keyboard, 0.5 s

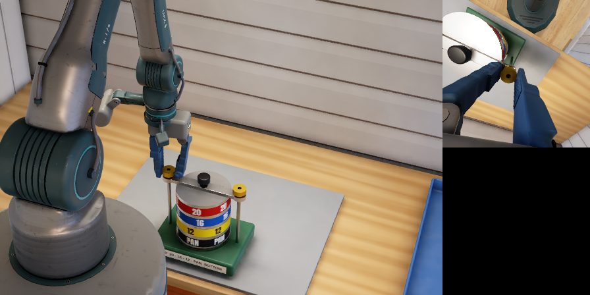R -107 999 1260, 0 100 -1, -98 0 19, 28. Base. Camera 1203, 1 60 80, 100 -2 0

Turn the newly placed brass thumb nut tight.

> d9 w10 e59 x6
